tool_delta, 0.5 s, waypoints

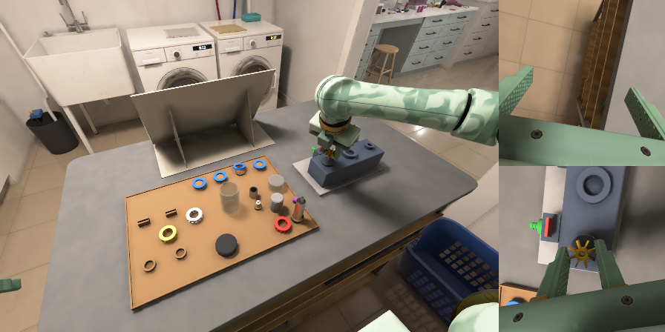R 230 404 478, 25 93 28, 71 2 -70, 31. L -493 445 116, -18 91 38, 91 0 42, 110. Base. Head -25 44. Camera 525, 0 70 72, 100 0 0

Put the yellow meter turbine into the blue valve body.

R496500511500500500491 L500500500 B500500500
